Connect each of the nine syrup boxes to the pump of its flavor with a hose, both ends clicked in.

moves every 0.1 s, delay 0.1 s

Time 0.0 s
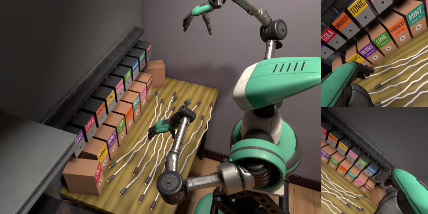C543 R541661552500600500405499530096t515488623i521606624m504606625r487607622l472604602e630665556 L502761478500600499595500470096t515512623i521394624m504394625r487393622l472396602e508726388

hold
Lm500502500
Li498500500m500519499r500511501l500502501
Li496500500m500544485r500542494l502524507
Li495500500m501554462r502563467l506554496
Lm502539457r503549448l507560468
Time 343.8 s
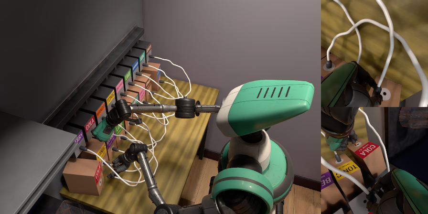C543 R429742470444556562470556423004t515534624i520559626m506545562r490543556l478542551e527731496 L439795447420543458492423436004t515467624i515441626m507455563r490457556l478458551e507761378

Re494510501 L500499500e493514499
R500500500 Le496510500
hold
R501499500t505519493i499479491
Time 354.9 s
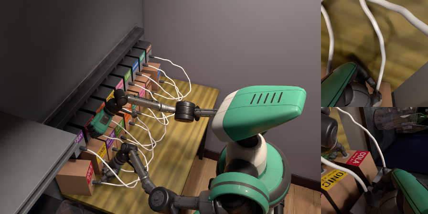C543 R422747475440573532474520406015t515526625i515569625m507543574r490540566l479539560e527741500 L426803443421524444497407464000t515462624i516443626m507456568r490460560l479461554e501758393

Rt488496499 Lm500500497r500499498l500499498
hold
Lm500500497
Lm500499498r499499499l500499499
L499500501t505460477i508539476
L496500500501500500500
Rt488495498 L492499499502500500500t506459476i509540474r500499499l500499499
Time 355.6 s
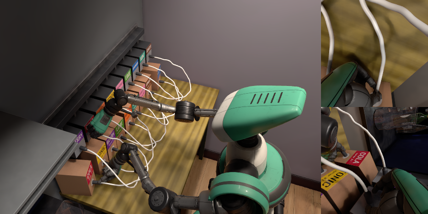C543 R422747475440573532474520406015t515526625i515569625m507543574r490540566l479539560e527741500 L426803443421524444497407464000t515462624i516443626m507455563r490459557l478459551e501758393

L489498499506500500500
L486498499510500500500r500498499
L483498499513500499500
Rt493496500 L481497499514501500500
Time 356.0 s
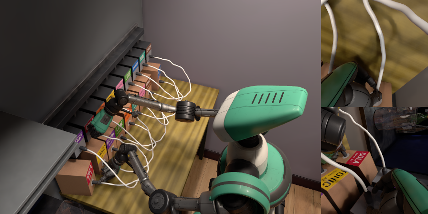C543 R423747475439573532474520406016t511525623i515569625m507543574r490540566l479539560e528741500 L425803443422531446496411455000t517462624i517443626m507455563r490457556l478458551e501758390

L482497500515501500500
Rt496497501 L482498500514501500500
Rt496498501 L483499501511500501500
Rt497498501 L486499501507500501500t502460478i507538476
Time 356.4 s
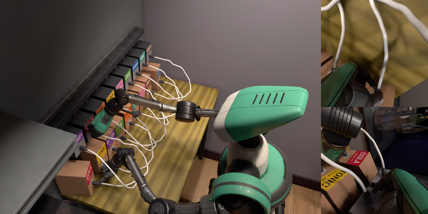C543 R423746475439572532474520405017t511524624i515569625m507543574r490540566l479539560e528741500 L425802442422542453494420440000t519463624i517444625m507455563r490457556l478458551e500760383

Rt498498500 L493500500504501502500t500474488i504525487m500500502r500501502l500501501
Rt498498500 L498501499t497498497i500502497m500501508r500501505l501502505
Rt498498500 L500502499501500501500t496511500i498489500m500501509r500502509l501503507
L501500501t497512500i498487500r500502507l501502507
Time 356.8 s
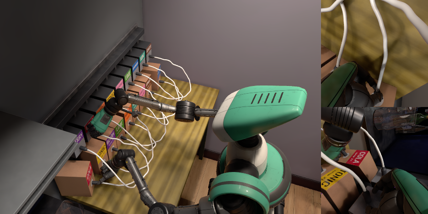C543 R422746475439573532474520406016t514525624i515569625m507543574r490540566l479539560e527741500 L425802443421543455494423436000t517464624i517442624m507456568r490458559l478460554e501762380

L501497505t497513501i498488501m500501503
Rt495498500 L501495507t499505500i499496500m499500502r500500502
Lr500500501
Rt494498500 Lt500498500i500502500
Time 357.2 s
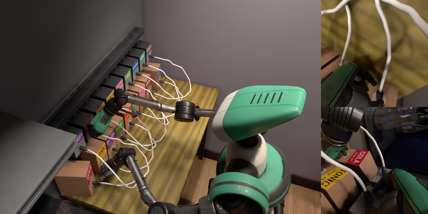C543 R422747475439573532474520406015t516525624i515569625m507543574r490540566l479539560e527741500 L426801444422543455495423436018t515476624i515430625m506457574r490459565l479461559e501762380

hold
hold
R500504500501501501500t494496501i500501500 L499503497500498500500t500501500i500499500
R504506498501503503500 L498505495500496500500t500498500i500502500
R507507497502504505500e509515511 L498505495500496500500t500495500i500504500
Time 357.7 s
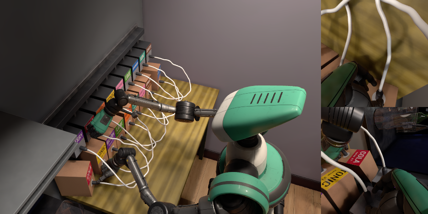C543 R423747475439572534473521406017t513525625i515569625m507543574r490540566l479539560e528742500 L426802443422543454496423436017t515475624i515431625m506456574r490459566l479461559e501762381

R509507496502504505500e510513513
R510505496502504505500t503501500e509510512 Lt500496500i500505500
R509504495501503504500t505508499i500498500e508507510 Lt500496500i500505500
R505504497t504510499i500496500 Li500505500
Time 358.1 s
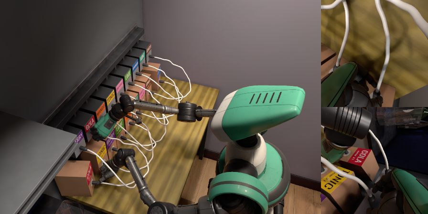C543 R426750474436566539465521408019t512523625i515569625m507543574r490540566l479539560e531747505 L425802443424543452498423436009t515470624i515436625m506456574r490459566l479461559e501762381

Ri500496500 Lt500496500i500505500
R499501500500500500500t501504500i500495500 Lt500496500i500505500
Rt501499500i500495500 Lt500496500i501505500
Ri500495500 Lt500499499i500502499
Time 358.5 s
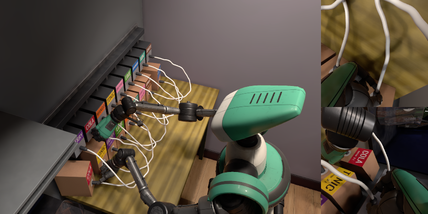C543 R426751474436565540465521409008t515530625i515564625m507543574r490540566l479539560e533748506 L425803443424543452498423436003t515466625i516441626m506456574r490459566l479461559e501762381

R500499500i500495500 Lt500493497i501507497m500500499r500500499l500500499
Rt500499500i501495500 Lt500492497i501508497m500500498r500500498l500499498
Ri501495500 Lt501490497i502509497m501500497r500500497
Rt500502500i500498500 L497499499499500500500t501489497i502510497m500500497r500500497l500499498
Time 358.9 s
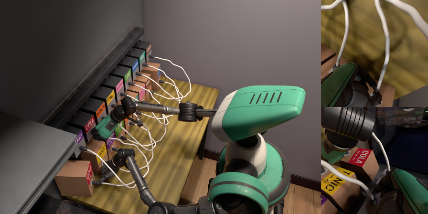C543 R426751474436566540465521409007t515529624i516559626m507543574r490540566l479539560e532748506 L425803442424543452498423436001t515465624i516443625m506456573r490459564l479461558e501762381

Rt501514496i502487495m500500498r500500499l500500498 L492498498498500500500t501488497i502511497m500500497r500500497l500500498
Rt502521493i503480491m500500497r500500497 L489498499495500500500t501488497i502512496m500500497l500500498
Rm500500497l501500497 L485498499492500501500t500486496i502513495m500500497r500499498l501500498
R495500503501500500500t501518493i504483492m500500497r500500497 L483499499489500501500t499485495i501514495
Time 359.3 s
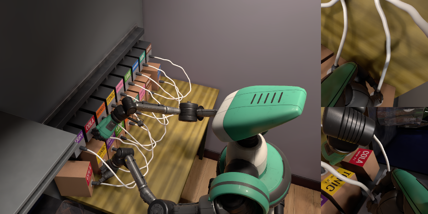C543 R427750474436565540465521409000t516535623i516554624m507544572r490540564l479539558e533748506 L424802442424541450497421439000t518465624i518444625m506456569r490459561l478460555e501761383

R492500504502500499500t501516495i503484494m500500497r500500497l501501497 L482499499488501502500t497487496i500510496
R489500506506500498500t501518494i503483492m500500497r500500497 L482498500487501502500t495491497i499505498m500500501r500500501
R486501508510501496500t501522491i504478489m500500497r500500497l500500498 L482498501488501503500m500500502l500500501
R484503509513501495500t500527488i502473485m500500497r500500497l500500498 L484498502490501502500r500500502l500500502
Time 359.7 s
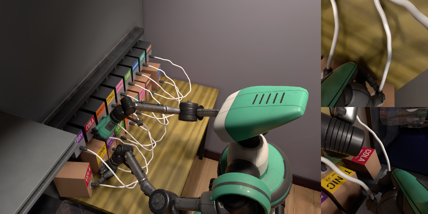C543 R426750474437565543465526410000t520537623i522553624m507544568r490540560l479540555e531746505 L423802441424532443498411454002t523467625i517443625m506456568r490459560l479460555e501757391

R483503509515500495500t499527487i500471484m500500497l500500498 L492501501493501501500t490492498m500500502
R483499509516500496500t499528485i504470481m500500497r499501498l500501498 L501502502i501507498
R487496505515500496500t499527484i506468478l500501498 L510503502
R493495501512500497500m500501498 L516503502502501500500
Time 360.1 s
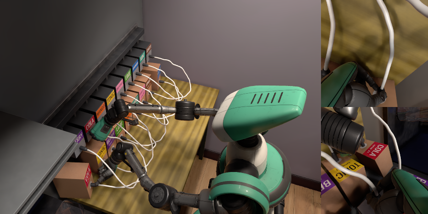C543 R423752477442560556468546417000t525546620i518549623m507544564r490541557l479541552e527740500 L422802442424526441499408461001t525466624i516443625m506456570r490459562l479460556e501755395

R498494498509500498500t498525486r500501499 L518502501504500500500t496491498r500501501
R504493493t496515493i504479488m500500502r500500501l500500501 L516501500505500500500t498496499
R510493488t492496502i500501499m500499507r500501504l501499505 L513500499505500500500t499496499i500503499
R511493487500500500500t490481504i498517502m500499506r500499505l500499504 L512499499505500500500t498502501i499496502m500500504r500500503l500501503
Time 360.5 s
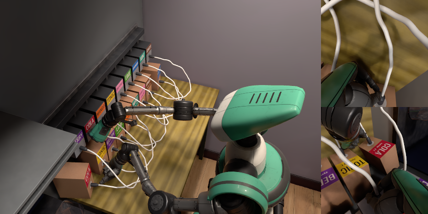C543 R423752477444555562470556423000t525545620i517550623m507544565r490541557l478541552e525737498 L428803443423529443498410456000t516460623i517448624m506456570r490460563l479460556e501760390

R510493487t490481504i497519502m500500507l501498506 L512497498505499500500t499507501i499492502m500500502r500500502l500500502
R506491490t492485502i498518502m499500505r500498504l500499504 Lt499512501i498487501m500500502r500500502l500500502
R502493493t495492501i499506501 L502500498500500500500t500513500i499488500m500500501l500500501
R499496497t499498500r500500502 L498501501
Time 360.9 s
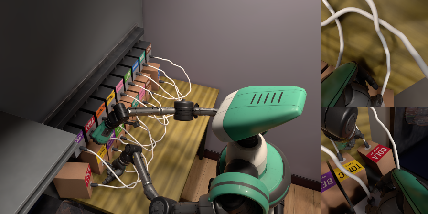C543 R426749472444555562470556423017t515525625i515570626m506543573r490540564l478539559e526737498 L432803442424532444499413451007t515469624i515438625m506456573r490460565l479460559e502762385

Rt501501500i500498500r500500502 L498500502t500504500
Rr500501501 L500497504
Rt501502500r500501501 L502495506
L502496505
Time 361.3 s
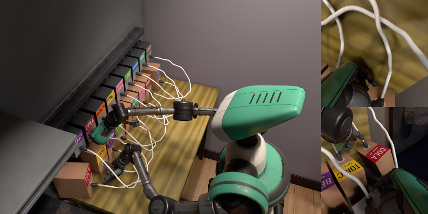C543 R426749472444556562470556422017t515524625i515569626m506543574r490540565l478539559e525736497 L432802443423532444498412452016t515475624i515432625m506456574r490460566l478461559e502762386

L501498503
hold
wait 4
L500499499
hold
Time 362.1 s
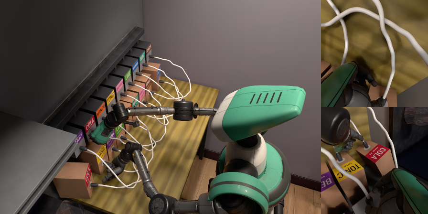C543 R426749472444556562470556423016t515526625i515569626m506543574r490540566l478539559e525736497 L432802445423532444498412452016t515475624i515432625m506456574r490460566l478461559e502761388

hold
hold
L492498499t500502500i500498500
L484497497499500500500
L476498494499501500500
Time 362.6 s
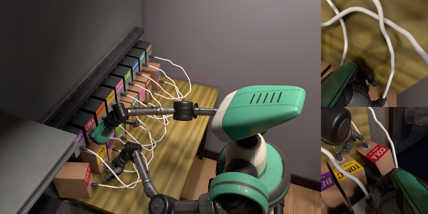C543 R426749472444556562470556423016t515526625i515569626m506543574r490540566l478539559e525736497 L431801444423532444498412452016t515475624i515432625m506456574r490460566l478461559e502761388

L474500492
L478504490
L486506491
L494506494
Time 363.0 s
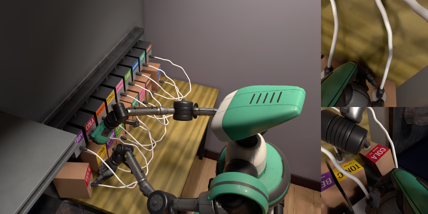C543 R426749472444556562470556423016t515526625i515569626m506543574r490540566l478539559e525736497 L421802441423531444498412453018t515477624i515430625m506456574r490460566l478461559e500758389

hold
hold
hold
L500498500t500495500i500505500
L499498501
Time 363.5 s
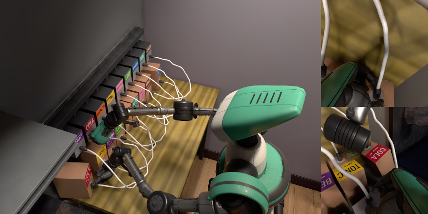C543 R426749472444556562470556423016t515526625i515569626m506543574r490540566l478539559e525736497 L420803440423531445498412453018t515477624i515430625m506456574r490460566l478461559e500758389

L499498501t500495500i500505500
Lt500496500i500505500
Lt500496500i500505500
Lt500496500i500505500
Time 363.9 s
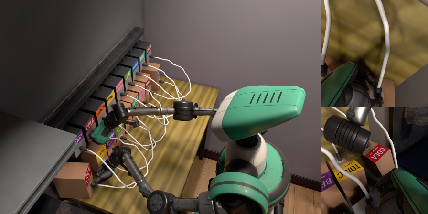C543 R426749472444556562470556423016t515526625i515569626m506543574r490540566l478539559e525736497 L419803440423531445498412453010t515471624i515436626m506456574r490460566l478461559e500758389

Lt500499500i501505500
Lt500493498i501508497
Lt502477492i504523490m500500498r500500498l501500498
Lt504463482i507535480m500500497r500500497
Lt505460479i508537477m500500497l501500497
